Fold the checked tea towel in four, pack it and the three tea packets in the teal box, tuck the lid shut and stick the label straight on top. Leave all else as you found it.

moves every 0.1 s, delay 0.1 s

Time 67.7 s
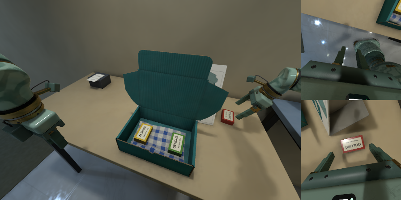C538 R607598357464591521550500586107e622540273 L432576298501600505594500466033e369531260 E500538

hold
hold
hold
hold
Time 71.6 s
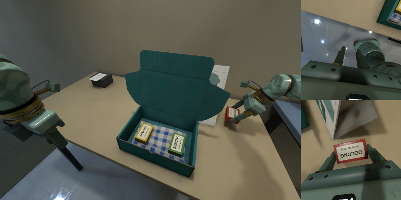C538 R598600350463591521549500587088e628541265 L432576298501600505594500466033e369531260 E500538

R468481457500499500500
R467482456
R467482456499498501500
R467482456
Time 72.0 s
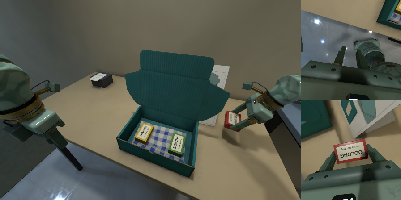C538 R585593332464591521548499588088e634539252 L432576298501600505594500466033e369531260 E500538

R466483459
R464484462500499501500
R462487471500498501500
R459491480e495492514
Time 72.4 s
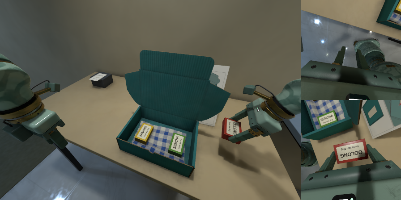C538 R570586315463591520547499588088e635538247 L432576298501600505594500466033e369531260 E500538

R454494492499497500500
R451497502500497500500
R449501510500497501500
R447502515500497501500
